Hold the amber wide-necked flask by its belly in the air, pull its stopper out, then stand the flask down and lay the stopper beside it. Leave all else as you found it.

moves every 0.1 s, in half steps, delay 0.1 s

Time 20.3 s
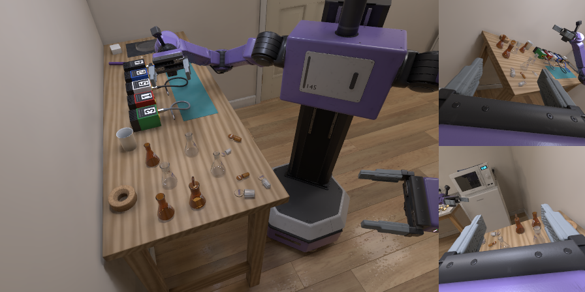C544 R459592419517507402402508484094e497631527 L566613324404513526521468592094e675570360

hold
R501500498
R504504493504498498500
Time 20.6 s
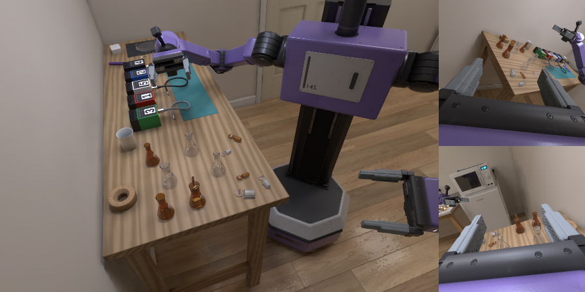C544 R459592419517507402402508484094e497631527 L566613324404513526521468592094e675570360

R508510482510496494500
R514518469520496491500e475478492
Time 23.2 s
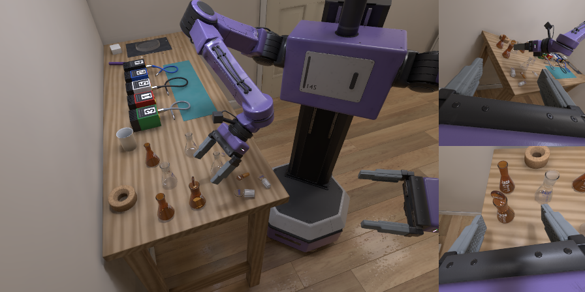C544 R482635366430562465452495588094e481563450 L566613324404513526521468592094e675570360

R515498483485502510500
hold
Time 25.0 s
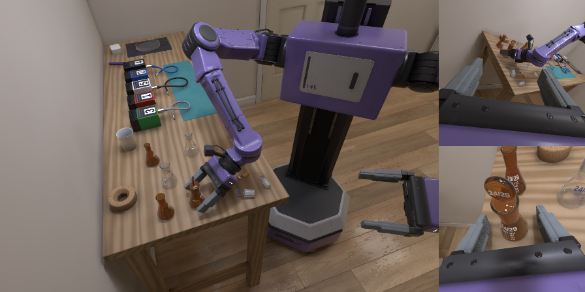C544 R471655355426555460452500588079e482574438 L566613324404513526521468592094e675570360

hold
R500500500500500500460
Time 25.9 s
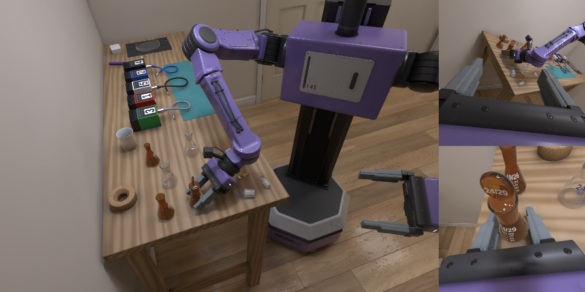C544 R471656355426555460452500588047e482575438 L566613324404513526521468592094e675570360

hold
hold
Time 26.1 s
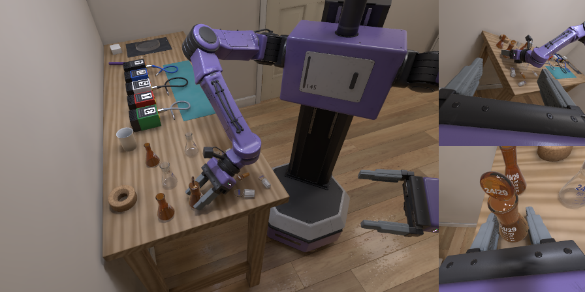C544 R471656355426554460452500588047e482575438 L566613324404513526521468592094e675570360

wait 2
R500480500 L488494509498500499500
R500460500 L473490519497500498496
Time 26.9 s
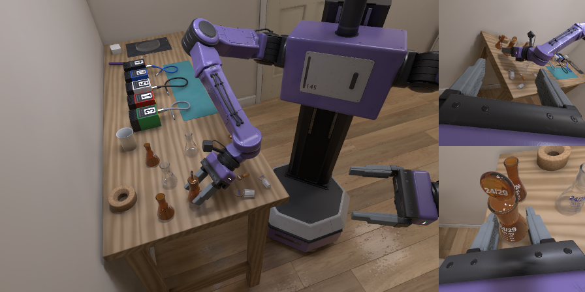C544 R471648355426554460452500588047e482571440 L560611328405515526520469593086e672567360

R505424499501486498500 L412468557489500487500
R510434499500470500500 L407470559486500485492
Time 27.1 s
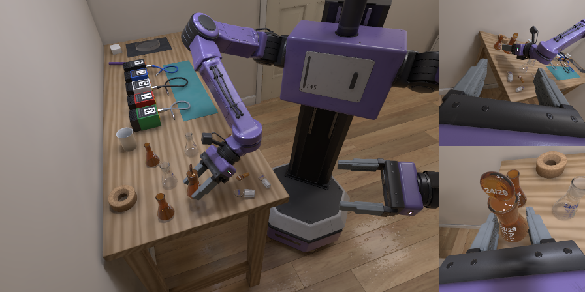C544 R471642355426554459452500588047e482568443 L554609332405518526520471594080e669564361

R515450498500454500500 L405470562485500482500
R522464499500442500500 L402472563482500480491
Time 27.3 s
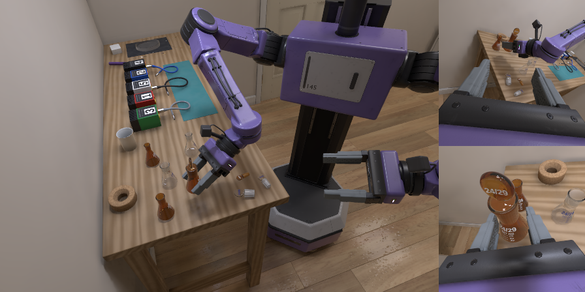C544 R472636355429555456447500585047e480566447 L547606336406523525519473595072e665560362

R529476498500434500500 L402474563479502476500
R533482499498430499500 L403476561479502473489
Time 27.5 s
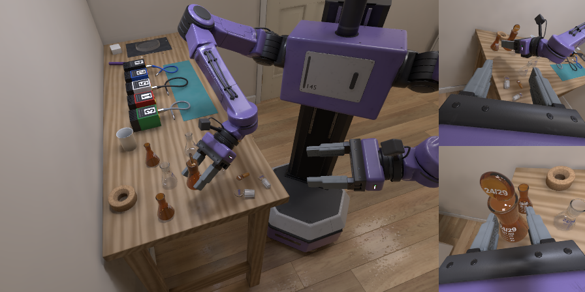C544 R473633355436554446435499576047e478566454 L539604341407529524518477596063e658556364

R537488501498430499500 L403478561478504471500
R537488504498430499500 L404480560476504470489
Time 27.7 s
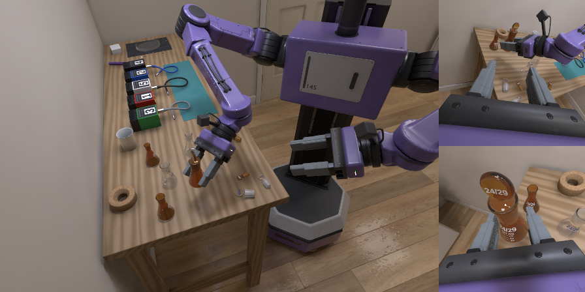C544 R476631355447555435422499563047e474568461 L531602346410537523517481597052e651550367

R543494507500430500500 L409486555474504469500
R546496509500430500500 L416490552474506469491
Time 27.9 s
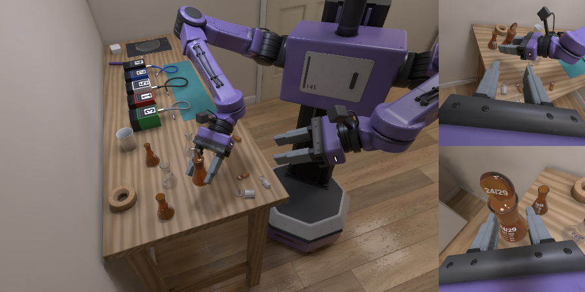C544 R478630355460555426412500547047e471571469 L523600350414546522517485598041e641545373

R549498511500430500500 L424496546476506470500
R552498514498432499500 L430500540478506471494
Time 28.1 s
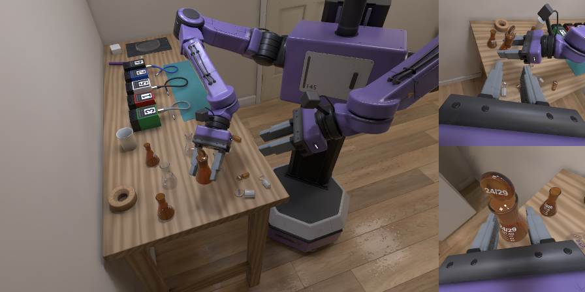C544 R482630355475555420404499529047e470574475 L516600355418554519517491598032e632541379

R554502515498440499500e507484532 L439506532482506475500
R553502517499448497500e513466517 L447510527484506479500
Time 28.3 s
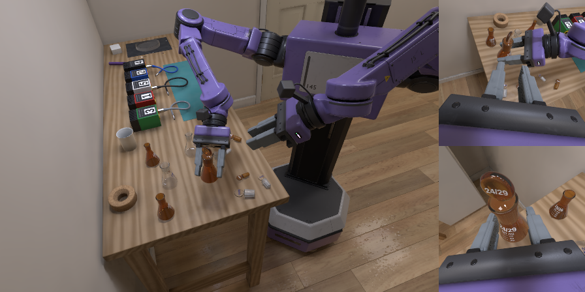C544 R486630356490555417401499511047e469575479 L510599358424562517518495598026e623540386

R548504517500458500500e517460503 L458514519490504485500
R540504515500468500500e515464502 L469516514
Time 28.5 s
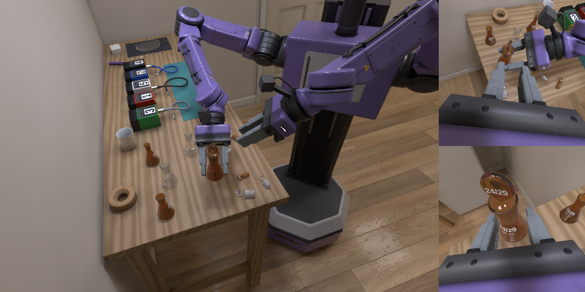C544 R490630358504555416400500496047e470574481 L506600360428568516520498598026e617541390

R526504511500480500500e510476499 L482512508
hold
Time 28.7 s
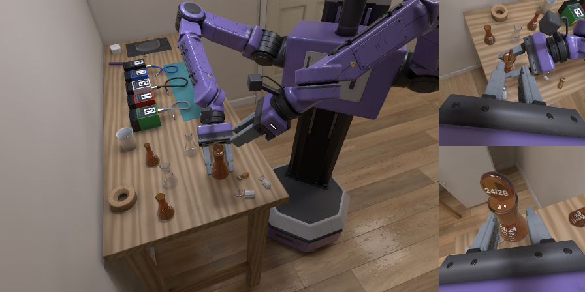C544 R494630359512555417401500485047e471571482 L503601362431571515521500598026e613542392

R506500501
hold
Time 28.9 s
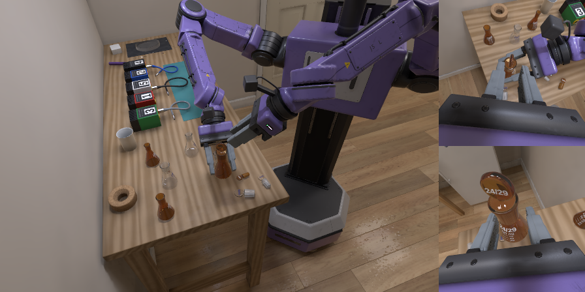C544 R495631360515554418402500481047e472569482 L502602362431571515521500598026e612543392

L500500500
hold
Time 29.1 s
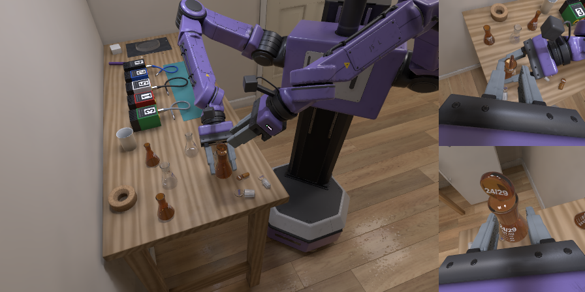C544 R495631360516554418402500481047e472569481 L501602362431571515521500598026e611543392

L493508500
L481522505500498500500
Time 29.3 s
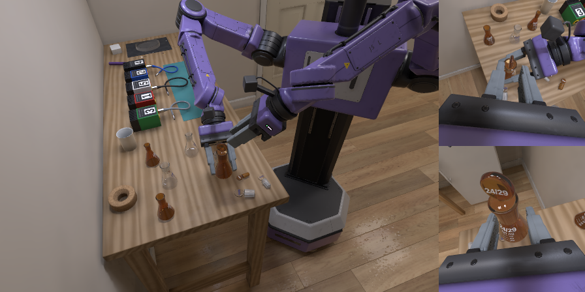C544 R495631360516555418402500481047e472569481 L501602362431571515521500598026e611543392

L470534508500496500500
L463542508500494500500e475526487
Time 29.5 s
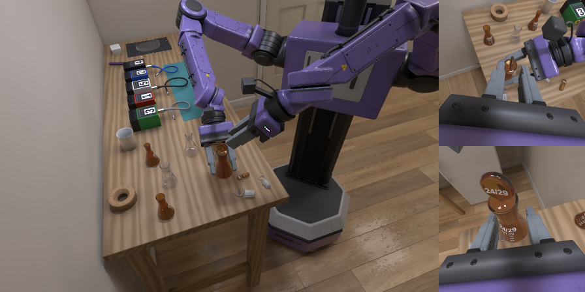C544 R495631360516555418402500481047e472569481 L500604362431571514520500598026e611543392

L465538507e478528482
L471534506e483526481
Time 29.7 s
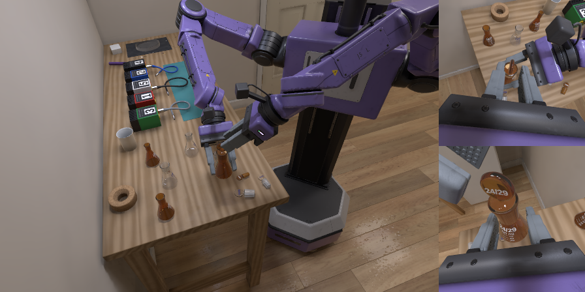C544 R495631360516555418402500481047e472569481 L497607363431571513519500598026e608545392

L479522504499498502500e489518487
hold
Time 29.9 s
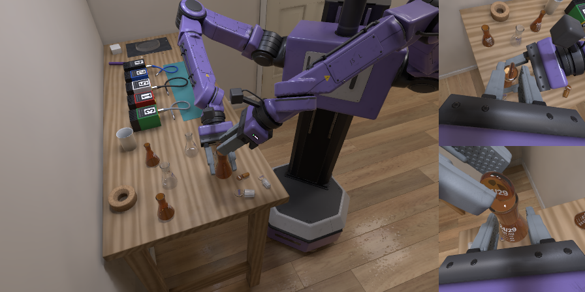C544 R495631360516555418402500481047e472569481 L494610363431571513518500598026e607548390

hold
hold
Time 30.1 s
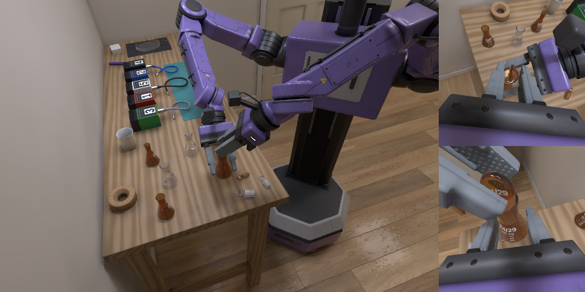C544 R495631360516555418402500481047e472569481 L493611364431571512518500598026e606549389

L502500501500500500474
hold
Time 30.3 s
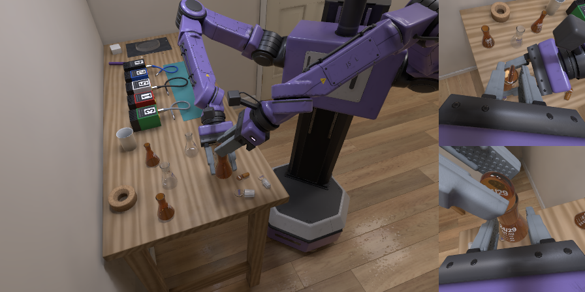C544 R495631360516555418402500481047e472569481 L493611364430571512518500598021e606549389

hold
L500500500
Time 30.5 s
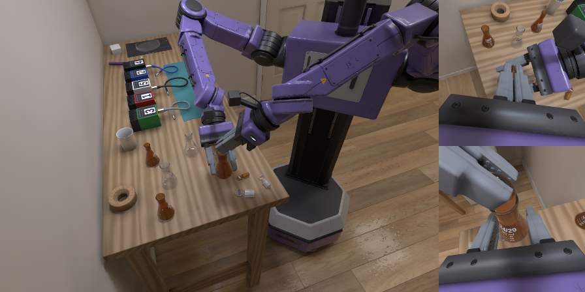C544 R495631360516555418402500481047e472569481 L494611364430571512518500598006e606549389

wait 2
L500494500
L500486500
L500472500
